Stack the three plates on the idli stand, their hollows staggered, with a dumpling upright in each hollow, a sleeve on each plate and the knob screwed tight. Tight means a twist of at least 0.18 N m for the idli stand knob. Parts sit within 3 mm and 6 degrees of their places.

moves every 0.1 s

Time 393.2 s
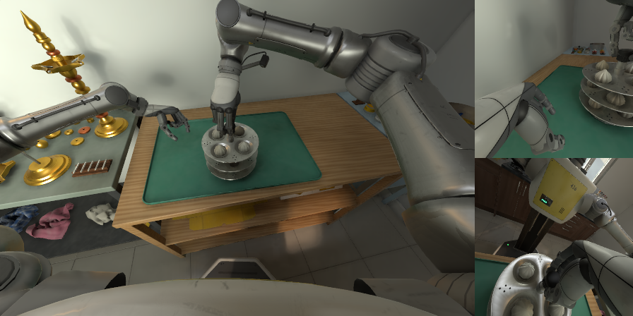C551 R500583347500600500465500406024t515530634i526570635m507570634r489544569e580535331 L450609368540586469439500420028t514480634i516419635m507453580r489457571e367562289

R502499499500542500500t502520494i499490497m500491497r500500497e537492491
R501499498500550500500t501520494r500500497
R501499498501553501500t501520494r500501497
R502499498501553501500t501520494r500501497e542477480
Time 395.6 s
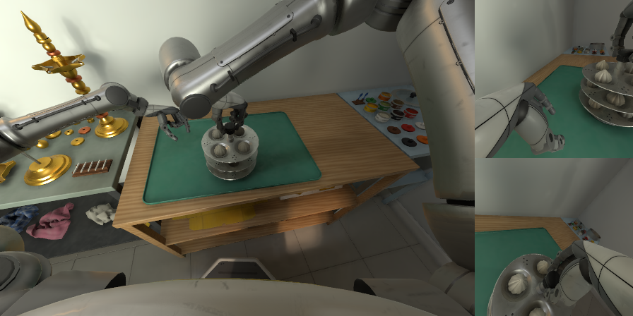C551 R500583347500600500580500560028t515528634i527572635m507572635r489547560e561501322 L450609368540587469439500420028t514480634i516419635m507453580r489457571e367562289

Rt499497500i500504500m500504500
R500499499t499494500i499507500m500507500r500498504
Rt499496500r500497507
R501499499500498500500m500503500r500498508
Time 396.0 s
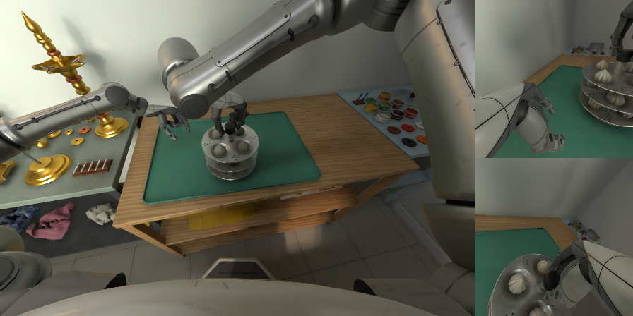C551 R500583347501600500580500560039t514523634i526578635m507579635r489544565e561501322 L450609368540587470439500420028t514480634i516419635m507453580r489457571e367562289

R502499499500487501500r500499506
R502499499500475501500r500500504
R502499499500461500500e533503501
R502500499500452500500
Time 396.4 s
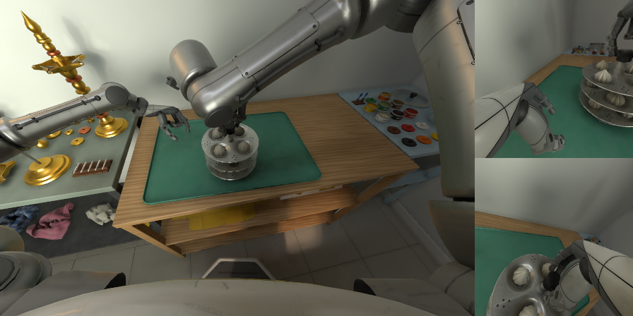C551 R500583347501600500549500587040t514523634i526579635m507579635r489544570e568501322 L450609368540586470439500420028t514480634i516419635m507453580r489457571e367562289

R502499498500448500500r500500501e550510499
R502499498500447501500
R501499499500447501500e556516494
R502500499500447501500
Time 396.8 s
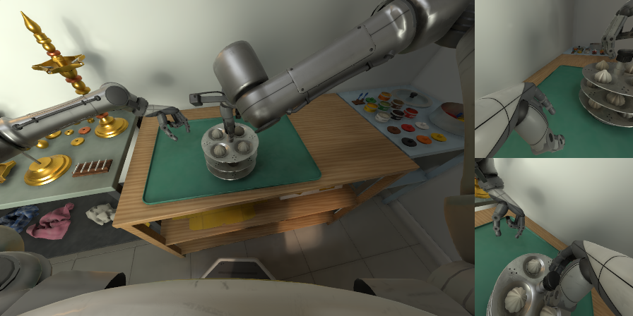C551 R499583347501600500477500597040t514523634i526579635m507579635r489544571e589506321 L450609368540587470439500420028t514480634i516419635m507453580r489457571e366562289

R502499499500447501500
R502499499499447501500e539511489
R501499500499451501500
R501499500499455502500e509487489
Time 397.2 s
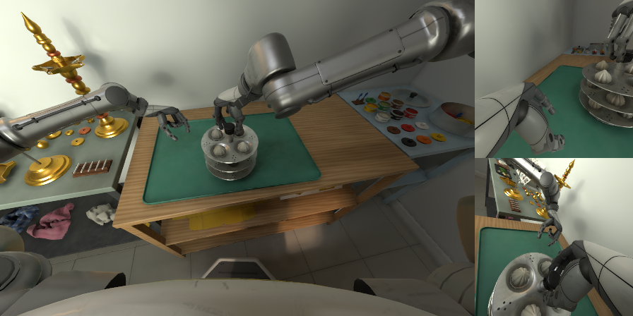C551 R500584346502600500418502557040t514523634i526579635m507579635r489544571e604509316 L450609368540587470439500420028t514480634i516419635m507453580r489457571e366562289

R501499501499458501500
R500497502500461501500e498503502
R500498500500462501500e505538515
R501500499499458501500e503561524
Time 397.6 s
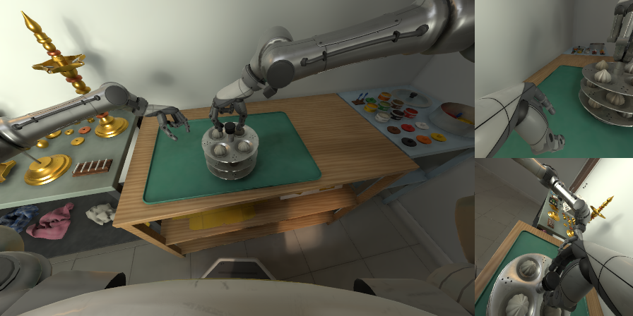C551 R500583347501600501400501505040t514523634i526579635m507579635r489544571e605511317 L450609368540587470439500420028t514480634i516419635m507453580r489457571e367562290

R502500499499452500500
R501499499499448500500
R499499498499446500500
R499499498499446500500e453526521
